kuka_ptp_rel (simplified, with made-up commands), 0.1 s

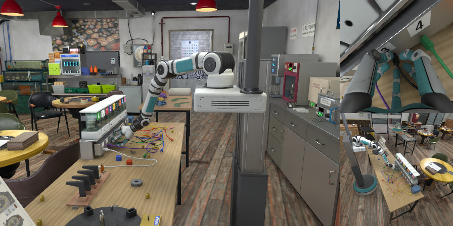R joints 42 89 61 111 36 35, 702 -385 869, 80 2 -60, -60 -2 -80, 33, tips 0 -24 147, 24 -8 146, 15 20 146, -15 20 146, -24 -8 146. Torso joints 919. Base. Camera 141 1248 1418, 11 -97 -21, -99 -12 -1

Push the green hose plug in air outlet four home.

PTP_REL {A1 0.56, A2 -3.09, A3 4.14, A4 0.71, A5 0.65, A6 -1.49}
GRIP(32.5)
